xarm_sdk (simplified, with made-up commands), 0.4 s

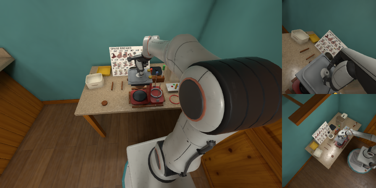R 611 1 295, 1 -1 -100, 100 9 1, 17, tips 21 40 176, 21 95 178, 10 62 97, -14 57 88, -31 56 80. Base. Camera 16 138 786, 62 -15 -77, -24 -97 0
arm.set_servo_cartesian([611.4, 0.8, 294.6, 179.5, 0.9, 95.4])
arm.set_gripper_position(109)
arm.move_thumb(21.3, 39.7, 176.2)
arm.move_index(21.3, 95.2, 177.8)
arm.move_middle(9.6, 61.7, 96.8)
arm.move_ring(-14.2, 56.8, 87.7)
arm.move_little(-30.8, 56.2, 80.0)
base.move(0.0, 0.0, 0.0)

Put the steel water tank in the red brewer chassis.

arm.set_servo_cartesian([612.2, 1.7, 311.9, 179.5, 0.9, 95.4])
arm.set_gripper_position(108)
arm.move_thumb(21.3, 38.6, 176.2)
arm.move_index(21.4, 94.1, 177.7)
arm.move_middle(8.9, 61.3, 101.9)
arm.move_ring(-14.2, 57.3, 94.2)
arm.move_little(-30.0, 56.5, 83.5)
base.move(-0.1, 0.0, 0.0)
